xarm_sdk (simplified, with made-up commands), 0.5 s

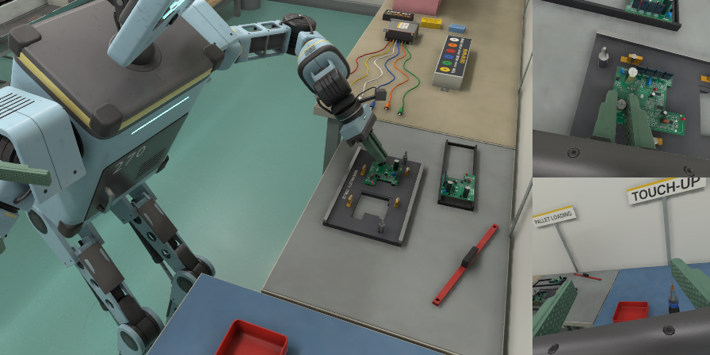R 331 -412 1207, 90 44 -7, 44 -90 -1, 110. L 520 374 887, 66 9 -74, 17 -99 3, 11. Camera 835 -645 1624, -42 66 -62, 84 54 1
right.set_servo_cartesian([331.4, -411.8, 1206.8, -172.4, -86.2, 18.5])
right.set_gripper_position(850)
left.set_servo_cartesian([519.8, 373.6, 887.4, 177.6, -42.0, 11.2])
left.set_gripper_position(86)

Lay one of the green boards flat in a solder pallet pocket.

right.set_servo_cartesian([331.2, -411.9, 1206.9, -172.6, -86.2, 18.6])
left.set_servo_cartesian([520.3, 373.3, 886.5, 179.8, -39.6, 10.2])
left.set_gripper_position(70)
